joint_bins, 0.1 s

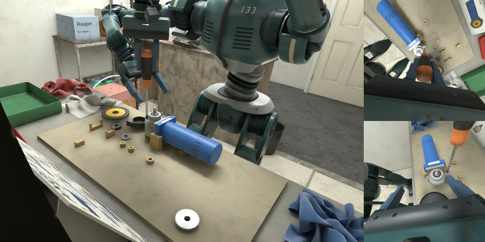R joints 74 69 -88 126 -66 44 -50, 347 -108 136, -1 77 -64, 100 1 0, 110. L joints 121 1 -108 83 -56 79 113, 421 -60 251, 0 0 -100, 64 -77 0, 29. Torso joints 423. Base. Camera 875 405 438, -71 -52 -47, -62 78 7

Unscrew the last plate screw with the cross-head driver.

128 128 128 128 128 128 128 254 123 129 134 128 122 132 89 0 128 128 128 128
